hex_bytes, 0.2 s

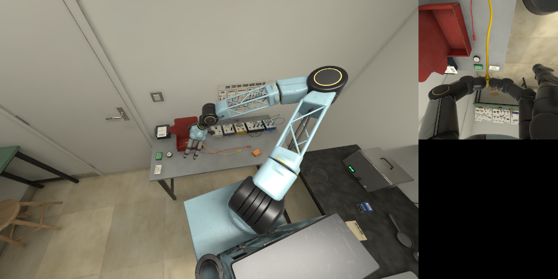R -121 728 517, -45 89 2, 7 6 -100, 4, tips 0 -16 159, 30 100 173, 0 11 161, -30 100 173. Camera 1027, 0 80 60, 100 0 0

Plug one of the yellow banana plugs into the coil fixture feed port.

8347EF59B86881E806FFF8008008008007F080F8007F38008007FB811
